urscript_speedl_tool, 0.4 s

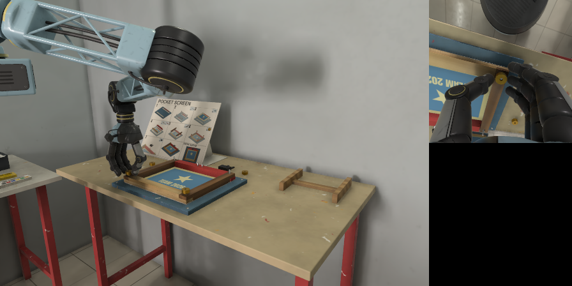R -322 365 1083, -2 100 0, -90 -2 44, 27, tips 0 -25 176, 30 23 178, 0 25 178, -30 23 178. Camera 433, -1 25 97, 100 2 0

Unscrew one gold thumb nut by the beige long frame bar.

speedl(in_tool([-0.006, 0.000, -0.001, 0.01, 0.03, -1.61]), a=5)
rq_move(243)
set_thumb([0.000, 0.014, -0.005])
set_index([0.000, -0.008, -0.002])
set_middle([0.000, -0.006, -0.002])
set_ring([0.000, -0.008, -0.002])
